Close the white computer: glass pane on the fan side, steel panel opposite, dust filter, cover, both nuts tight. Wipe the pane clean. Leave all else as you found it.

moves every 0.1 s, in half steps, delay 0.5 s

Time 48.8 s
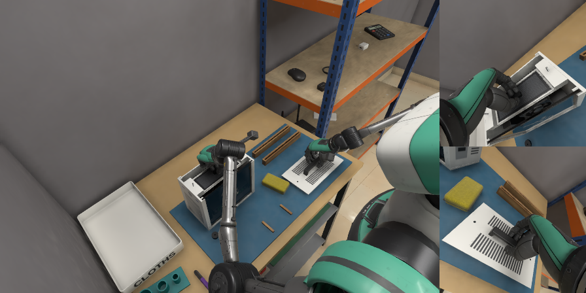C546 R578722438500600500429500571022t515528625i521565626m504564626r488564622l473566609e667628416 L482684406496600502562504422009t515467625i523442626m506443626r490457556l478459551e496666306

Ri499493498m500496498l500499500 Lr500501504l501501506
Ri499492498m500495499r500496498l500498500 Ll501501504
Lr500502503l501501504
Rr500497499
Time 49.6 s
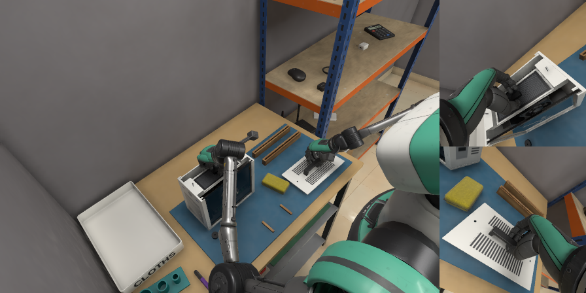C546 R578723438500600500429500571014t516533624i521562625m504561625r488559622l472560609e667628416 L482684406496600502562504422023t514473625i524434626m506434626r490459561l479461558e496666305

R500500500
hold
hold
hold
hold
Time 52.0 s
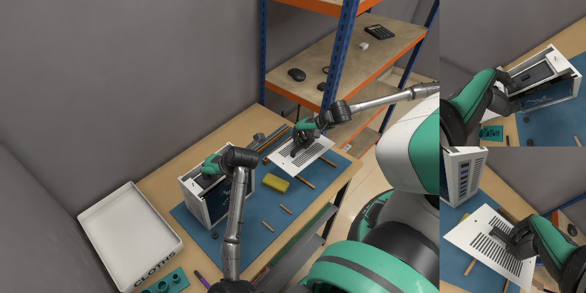C546 R561692439500600500429500571013t516533624i521561625m504560625r487558621l472559609e662624419 L487676387498600505578505438036t515478625i524427626m506427626r490460566l479461560e495670294

R397450477 L472582471504462495500
R395458470e391476505 L464590491504462495500e525516484
R393468462 L463592502505466496500e523514500
R395480453 L467588507504470498500e521514506
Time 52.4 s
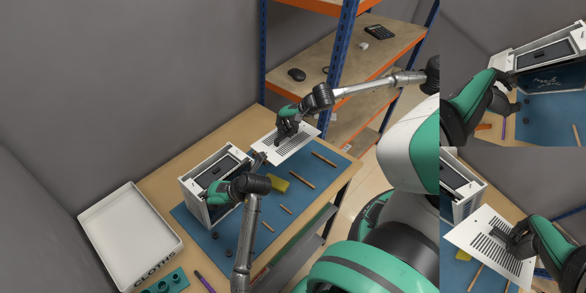C546 R544675437500600500429501571013t516533624i521561625m504560625r487558621l472559609e647620426 L488685369499600509592504461036t515478625i524427626m506427626r490460566l479461560e499676280

R398492445 L480576507504480498500
R403500439502502501500 L491558506501490498500
R407510434 L499536504
R412516431
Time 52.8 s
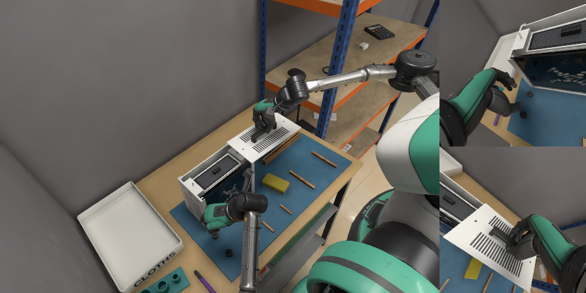C546 R523664432500600499429501571013t516533624i521561625m504560625r487558621l472559609e625616429 L483701363500599512599501488036t515478625i524427626m506427626r490460566l479461560e504680272

R422516438 L500502500
R438512450
R455514466
R477520480
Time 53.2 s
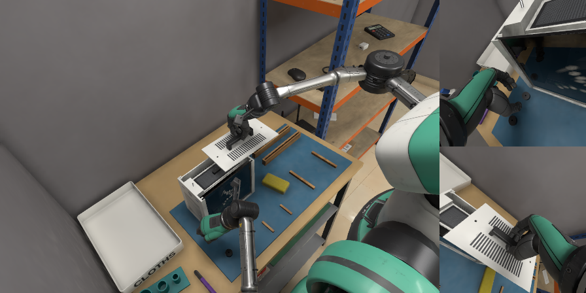C546 R502662422501600499430501571013t516533624i521561625m504560625r487558621l472559609e603614426 L478717364500599514600499503036t515478625i524427626m506427626r490460566l479461560e508682273

R493520492t498514496
R500510500
hold
R500498500
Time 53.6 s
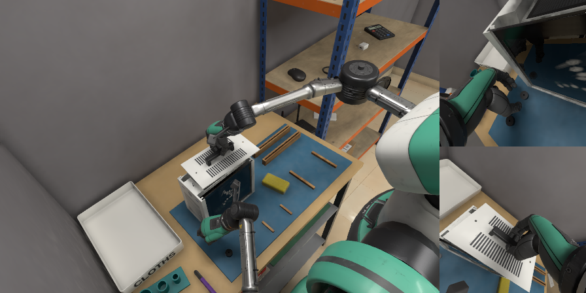C546 R486666409501600499430501571013t516533624i521561625m504560625r487558621l472559609e585616417 L478719365500599514600499503036t515478625i524427626m506427626r490460566l479461560e509683274

hold
hold
hold
hold
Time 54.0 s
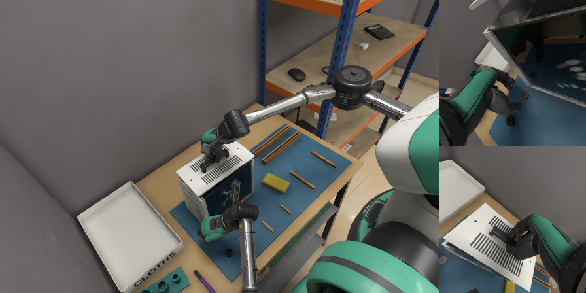C546 R482670407500600499430501571013t515532624i521561625m504560625r487558621l472559609e582617415 L478719365500599514600499503036t515478625i524427626m506427626r490460566l479461560e509683274

hold
R501496498
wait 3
L500504503502494504500
L501510506505488506500
L501518508506482509500
L500522510507480510500
L500526510507482508500
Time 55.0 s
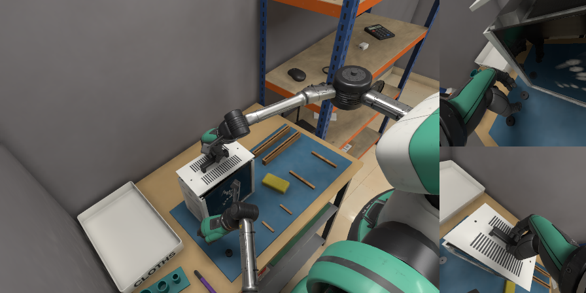C546 R482669407500600499430501571013t515532624i521561625m504560625r487558621l472559609e582617415 L478719365500599514600499503036t515478625i524427626m506427626r490460566l479461560e509683274

L500528510505486506500
L497530508502490504500
L498528506
L498518503
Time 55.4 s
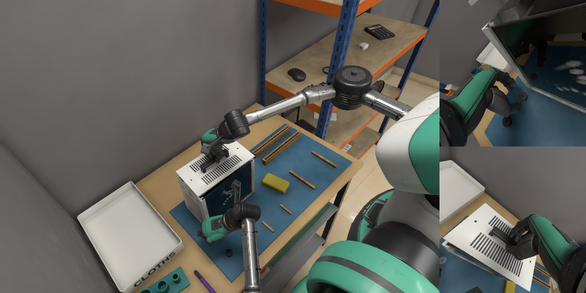C546 R482669407500600499430501571013t515532624i521561625m504560625r487558621l472559609e582617415 L478720366497599516600502508036t515478625i524427626m506427626r490460566l479461560e511684275

L502506501
hold
Lt500496500i500503500m500504500
Lt500493500i500506500m500506500
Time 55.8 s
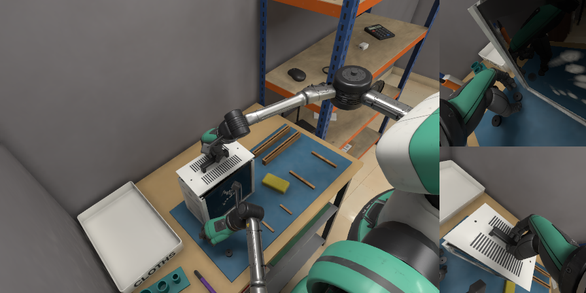C546 R482669407500600499430501571013t515532624i521561625m504560625r487558621l472559609e582617415 L477727368489598519598507521036t515478625i524427626m506427626r490460566l479461560e514686279

Lm500506500
Lt500494500i500506500m500506500
Rt499515495m499497499r501498499 Lt500495500i500506500m500506500
Lt500495500i500506500m500507500
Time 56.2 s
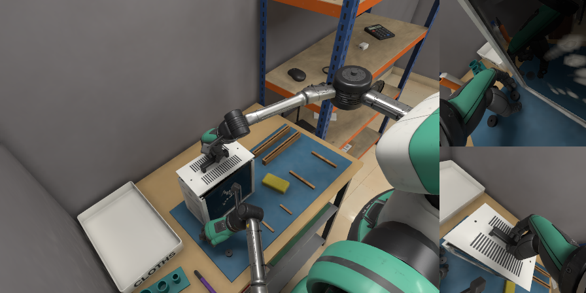C546 R482669407500600499430501571013t515532624i521561625m504560625r487558621l472559609e582617415 L477729369489598519597507522035t515478625i524428626m506428626r490460566l479461560e515686279

Lt499500500i500506500m500501499
Lt500496498i500502499m500503498
Lt500491497i499502498m500505497r500500499l500500499
Lt501488497i499502499m500506498r500500497l500500497
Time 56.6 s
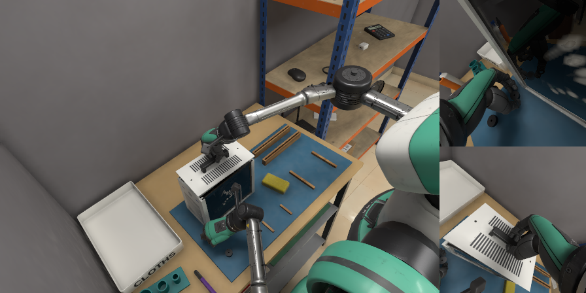C546 R482670407500600499430501571013t515533624i521561625m504560625r487558621l472559609e582617415 L477729369489598519597507521022t515471625i524434626m506435626r490460566l479461560e515686279

Li499503499l501500497
Li500504499r500500497
Lm499507498r500500497l501499497
hold
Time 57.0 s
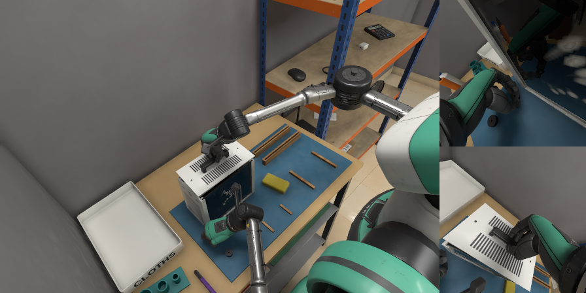C546 R482669407500600499430501571013t515533624i521561625m503560625r488559621l472559609e582617415 L477729369489598519597507521018t515471625i524439626m506437626r490460566l479461560e514686279

Lr500500497l500500498
Lr500499497l500500498
hold
hold
